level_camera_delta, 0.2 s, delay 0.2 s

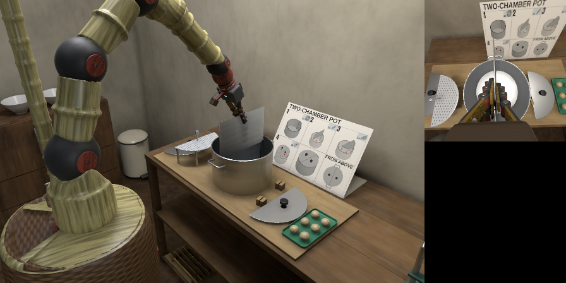R 106 559 1266, 34 89 30, 63 1 -78, 2. Base. Camera 860, -1 46 89, 100 3 0

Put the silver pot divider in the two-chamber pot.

R499518499500500500498 B500500500
